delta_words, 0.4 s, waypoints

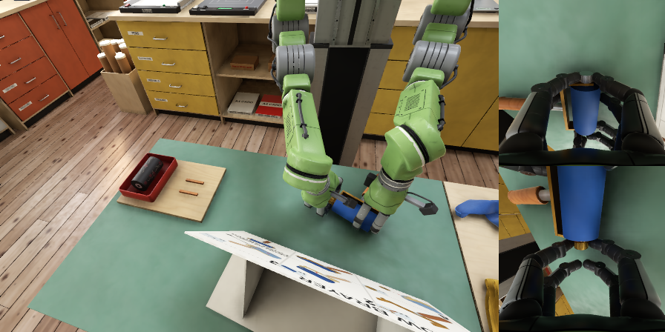R 164 574 402, 33 87 35, -56 49 -67, 21, tips 18 -19 147, 18 18 146, -18 9 143, -18 -8 142. L 263 569 326, 0 100 0, -70 0 -71, 15, tips 19 22 146, 18 -9 146, -18 -39 146, -18 36 146. Base. Camera 603, -6 73 68, 100 8 0

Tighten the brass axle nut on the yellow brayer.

R right 3 down 2 away 4 tipnear 30 tipleft 28 open 6t500498500i500503500m500509502r500491503 L down 1 tipaway 0 close 15t500486495i500518491m500518497r500479496
